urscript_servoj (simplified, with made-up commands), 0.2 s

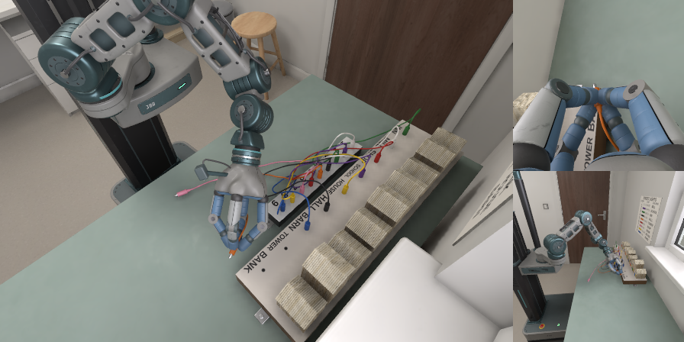R joints 44 -79 52 104 57 18 -110, 619 -135 832, 41 -69 -60, -34 49 -80, 7, tips 0 -10 154, 9 0 154, 0 16 157, -16 0 157. Torso joints 558. Camera 841 -270 1404, -43 41 -80, 74 68 -5
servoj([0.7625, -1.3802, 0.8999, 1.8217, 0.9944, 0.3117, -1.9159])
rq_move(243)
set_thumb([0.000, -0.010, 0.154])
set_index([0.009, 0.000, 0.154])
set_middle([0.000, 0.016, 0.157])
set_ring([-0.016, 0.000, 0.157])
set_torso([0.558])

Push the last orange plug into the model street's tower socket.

servoj([0.7894, -1.3440, 0.7944, 1.8161, 0.8861, 0.3987, -1.9655])
rq_move(255)
set_thumb([0.000, 0.000, 0.148])
set_index([-0.009, 0.000, 0.142])
set_middle([0.000, -0.009, 0.142])
set_ring([0.008, 0.000, 0.142])
